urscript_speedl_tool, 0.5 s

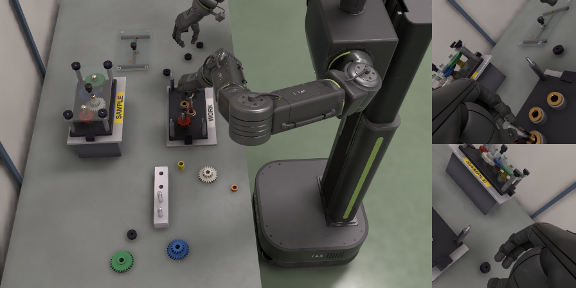R -87 1021 1162, 0 100 -1, -97 0 -23, 20, tips 13 23 105, 20 55 105, 6 56 105, -8 34 55, -18 33 50. L -74 1067 971, -5 100 0, 95 5 -29, 4, tips 13 -30 104, 20 -47 105, 5 -46 105, -9 -35 47, -18 -35 43. Base. Camera 1173, 0 80 60, 100 0 0

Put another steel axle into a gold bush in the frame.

speedl(in_tool([0.000, 0.000, 0.000, 0.00, 0.00, 0.00]), a=5) # right
rq_move(191) # right
set_thumb([0.000, 0.000, 0.000]) # right
set_index([0.000, 0.000, 0.000]) # right
set_middle([0.000, 0.000, 0.000]) # right
set_ring([0.000, 0.000, 0.000]) # right
set_little([0.000, 0.000, 0.000]) # right
speedl(in_tool([0.000, 0.002, 0.034, 0.00, 0.00, 0.00]), a=5) # left
rq_move(255) # left
set_thumb([0.000, 0.000, 0.000]) # left
set_index([0.000, 0.000, 0.000]) # left
set_middle([0.000, 0.000, 0.000]) # left
set_ring([0.000, 0.000, 0.000]) # left
set_little([0.000, 0.000, 0.000]) # left
set_base([0.000, 0.000, 0.000])
